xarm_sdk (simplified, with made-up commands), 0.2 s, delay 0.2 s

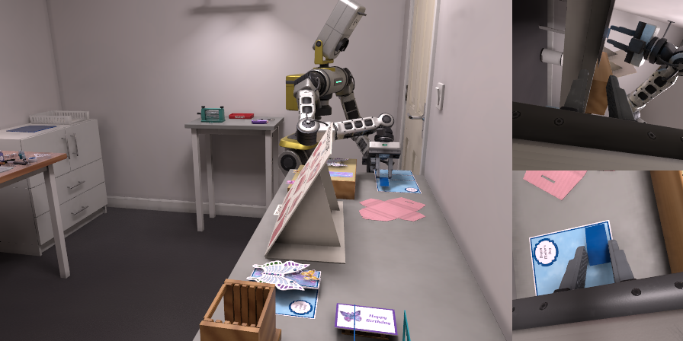R 436 -424 46, 18 -58 -80, -95 -30 0, 30. L 334 -167 0, 29 -96 0, 0 0 100, 26. Base. Camera 757 -1913 488, -48 83 -28, 87 49 -2
right.set_servo_cartesian([436.4, -424.3, 45.5, -179.8, -37.3, -72.8])
right.set_gripper_position(229)
left.set_servo_cartesian([334.3, -166.8, -0.5, 89.9, -0.2, 16.6])
left.set_gripper_position(204)
base.move(0.0, 0.0, 0.0)

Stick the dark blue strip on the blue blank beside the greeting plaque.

right.set_servo_cartesian([436.3, -424.2, 37.1, -179.8, -37.2, -72.9])
right.set_gripper_position(205)
left.set_servo_cartesian([334.1, -166.6, -0.7, 89.9, -0.2, 16.6])
base.move(0.1, -0.1, 0.0)
